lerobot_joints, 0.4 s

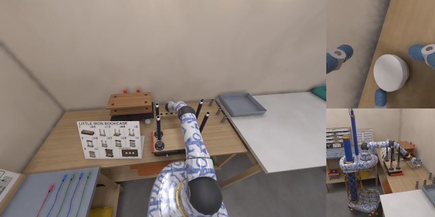R joints 6 81 19 55 69 -25 107, 837 -36 808, 73 -25 -64, -60 20 -77, 79, tips 0 -48 147, 41 24 146, -41 24 146. Torso joints 584. Base. Head -6 46. Camera 21 143 1610, 69 -7 -72, -10 -100 0
{"j1.pos": 6.1, "j2.pos": 81.1, "j3.pos": 18.7, "j4.pos": 54.7, "j5.pos": 69.3, "j6.pos": -25.2, "j7.pos": 107.3, "grip.pos": 56, "thumb_x.pos": 0.0, "thumb_y.pos": -47.6, "thumb_z.pos": 146.7, "index_x.pos": 41.3, "index_y.pos": 24.2, "index_z.pos": 146.4, "middle_x.pos": -41.2, "middle_y.pos": 24.0, "middle_z.pos": 146.1, "t1.pos": 583.6, "forward.pos": 0.0, "left.pos": 0.0, "turn_left.pos": 0.0, "pan.pos": -5.7, "tilt.pos": 45.7}

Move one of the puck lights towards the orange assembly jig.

{"j1.pos": 5.9, "j2.pos": 82.1, "j3.pos": 18.7, "j4.pos": 52.9, "j5.pos": 69.9, "j6.pos": -24.9, "j7.pos": 106.3, "grip.pos": 56, "thumb_x.pos": 0.0, "thumb_y.pos": -48.2, "thumb_z.pos": 146.1, "index_x.pos": 41.4, "index_y.pos": 24.4, "index_z.pos": 146.4, "middle_x.pos": -41.3, "middle_y.pos": 24.1, "middle_z.pos": 146.0, "t1.pos": 583.6, "forward.pos": 0.0, "left.pos": 0.0, "turn_left.pos": 0.0, "pan.pos": -5.8, "tilt.pos": 45.7}
